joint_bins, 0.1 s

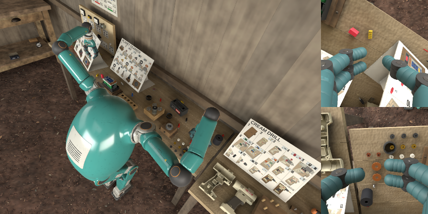R joints 114 138 -56 119 123 -111 -73, 262 -468 228, 0 0 -100, 0 100 0, 24, tips 0 -21 130, 12 20 131, -12 20 131. L joints 70 139 -54 86 -52 90 95, 313 620 201, 0 -1 -100, -45 89 -1, 22, tips 0 20 146, 12 -19 147, -12 -19 147. Torso joints 355. Base. Camera -350 -618 1075, 56 40 -73, 68 -73 11

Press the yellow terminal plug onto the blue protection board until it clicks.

128 128 128 128 128 128 128 49 128 128 128 128 128 128 128 128 128 128 128 128 128 128 128 128 43 128 128 128 128 128 128 128 128 128 128 128 124 128
